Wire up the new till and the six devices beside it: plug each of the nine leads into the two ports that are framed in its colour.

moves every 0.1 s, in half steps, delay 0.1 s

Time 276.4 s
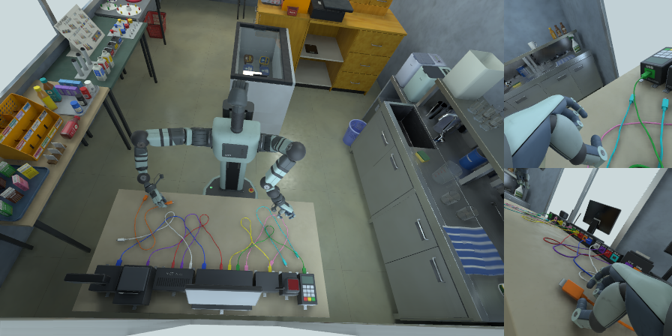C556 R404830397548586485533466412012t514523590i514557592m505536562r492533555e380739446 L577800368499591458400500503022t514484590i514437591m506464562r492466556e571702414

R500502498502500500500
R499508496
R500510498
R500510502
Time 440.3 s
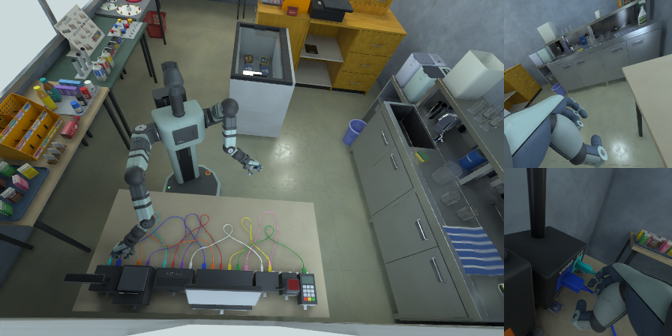C556 R365824316499586450400500503016t514520590i514560591m505536563r492533556e386741391 L536800441520591463412500452022t514484590i514437591m505464562r492466555e490696471

L511500506500502500500t500495500i500505500
Rm500501501 L522502508498504500500
R499492504m500501500 L543506510498508498500i500505500
R500482508 L562510514498512498500t500498500i500502500
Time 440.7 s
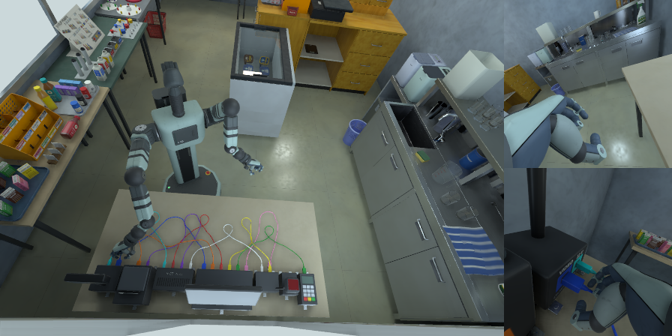C556 R365824317499586450400500503016t514520590i514560591m505537564r492533556e386741391 L539800441520591462411500454016t514481591i514440591m505464562r492466555e493696472

R502468518 L577512517496514499500t500501500
R504454528m500500499 L590514518496516499500t500499499i500504499m500500499r500500499
R509444541500498500500m500499499 L594514519496518499500t500501500i500501500m499500500r499500500
R515442554502494500500t500498500i500502500m500499499 L592512520496518499500t500499500i500502500m499500500
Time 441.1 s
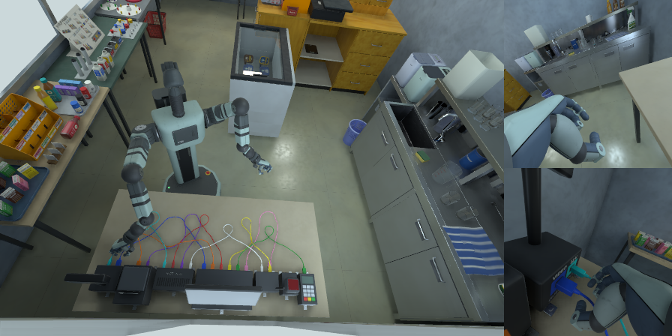C556 R365817321499586449400500502016t514520590i514560591m505538564r492533556e383730394 L558803444516589458406500465013t514479590i514444591m505464562r492466555e510700482

R527450564502488500500t500496500i500504500m500499499 L581512518498516498500i500498501m500500501r500500501
R541462569502482500500 L568510514498514498500
R551472571504478501500 L549506508498510498500
R558480572506474501500 L530502506
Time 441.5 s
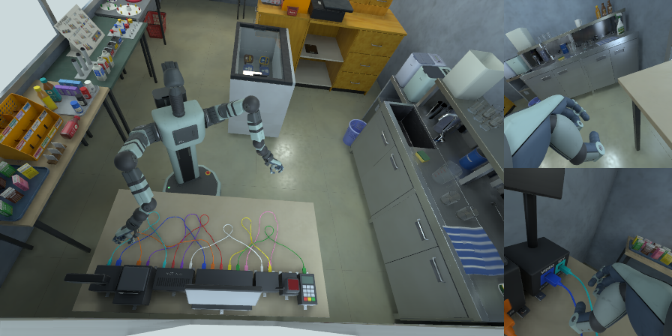C556 R371807333503587450400500494020t514517590i514563591m505537563r492533556e381718399 L574806447512589455403500475013t514479590i514443592m505464563r492466556e519704490

R560484571506474501500 L513500503500502500500
R560484573506474501500
R560482573504472501500
R560484573504472501500
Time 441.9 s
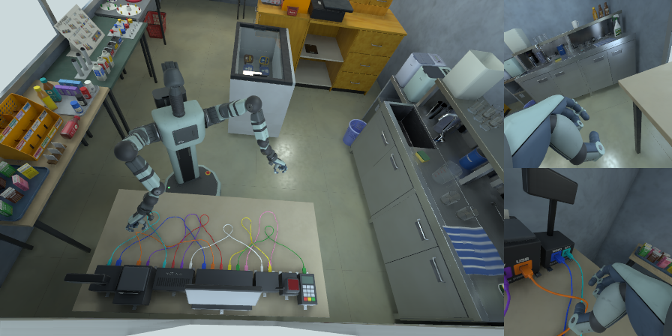C556 R387803351513589456404500471021t514516590i514564591m505536563r492533556e384706407 L578806448511588455403500477013t514479590i514443592m505464563r492466556e522705492

R554486564504476501500
R546486554504480501500
R532490538504486499500
R517494523502492500500
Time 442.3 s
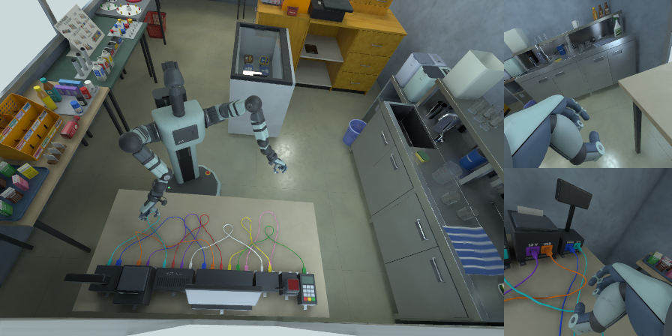C556 R398800365519590461411500455021t514516590i514564591m505536563r492533556e388701412 L578806448511588455403500477013t514479590i514443592m505464563r492466556e522705492

R506498511502496500500 L496498501
hold
hold
hold
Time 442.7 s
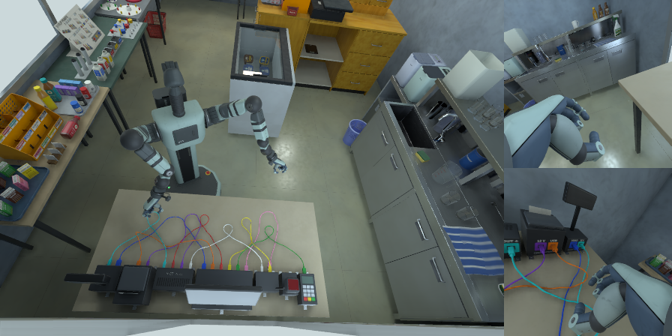C556 R400800367520591463412500453021t514516590i514564591m505536563r492533556e389700413 L578806448511588455403500477013t514479590i514443592m505464563r492466556e522705492

hold
hold
R496500501
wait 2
R498500500
hold
B501500499
B505503492
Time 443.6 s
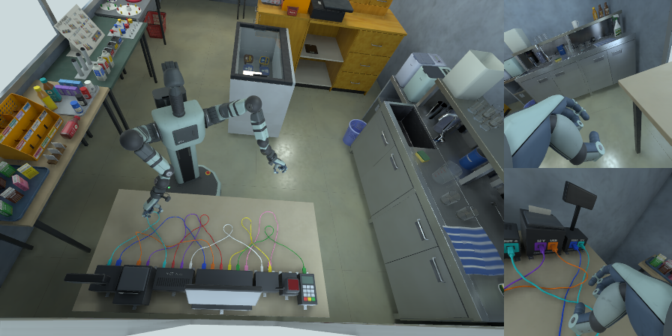C556 R400800366520591463412500453021t514516590i514564591m505536563r492533556e389700413 L578806448511588455403500477013t514479590i514443592m505464563r492466556e521705492

B512508480
B521513465
L504504497500500500500 B530518452
B537521441
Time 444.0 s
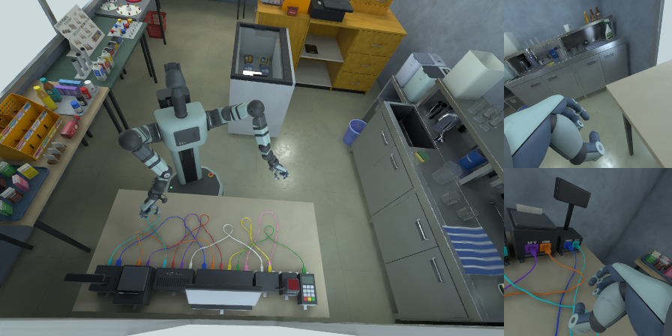C556 R395800364517591461408500460021t514516590i514564591m505536563r492533556e389701411 L579806432507588454401500485013t514479590i514443592m505464563r492466556e526705482

B541523434
B543524430
B543524430
B542524432
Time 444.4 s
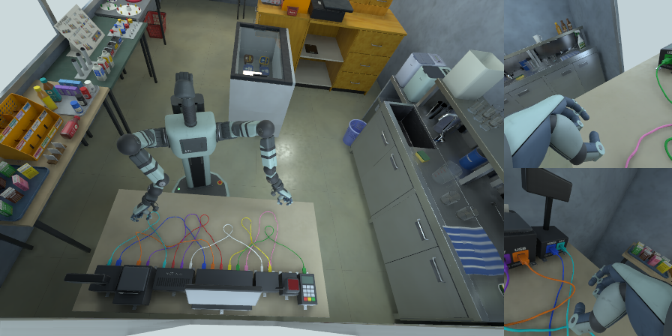C556 R385800358509591459402500479021t514516590i514564591m505536563r492533556e387701407 L579807387498588453400500505013t514479590i514443592m505464563r492466556e536706449

B539522437
B532519447
B526515458
B518510471
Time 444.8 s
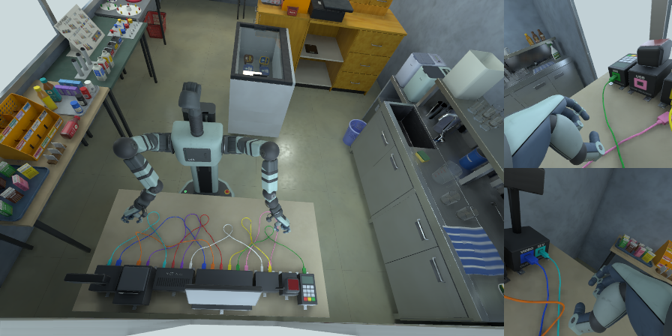C556 R374800355501591458400500499021t514516590i514564591m505536563r492533556e385700402 L569807345488588455403500525013t514479590i514443592m505464563r492466556e539705410

B509505485
hold
hold
hold
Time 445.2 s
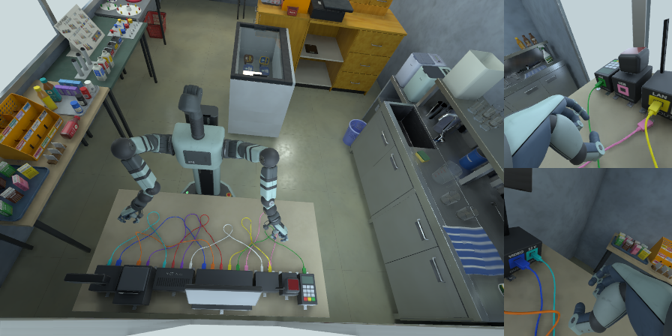C556 R372800356500591458400500502021t514516590i514564591m505536563r492533556e384700402 L567806340487588455404500527013t514479590i514443592m505464563r492466556e539705406

hold
hold
hold
hold
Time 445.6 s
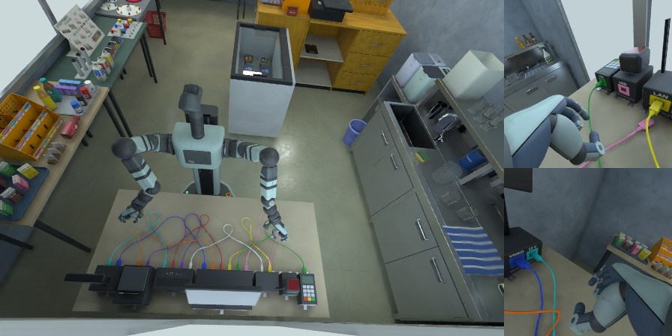C556 R372800355500591458400500502021t514516590i514564591m505536563r492533556e385701402 L567806340487588455404500527013t514479590i514443592m505464563r492466556e539705406

hold
hold
L498500500i500501500
L497510495504500499500t501496500i500504500
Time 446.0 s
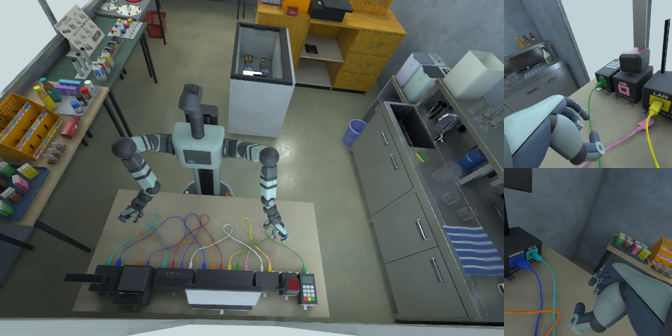C556 R372800356500591458400500502021t514516590i514564591m505536563r492533556e385700402 L567806340487588455404500527013t514479590i514443592m505464563r492466556e539705406

L495522485509502496500t501497499i500503499m500500499r500500499
L490538471515502495500t501499500i500501500r500499500
L486554464521502494500i500501500r500499500
L486564460523504491500t500497499i501505498m500500499r500500499
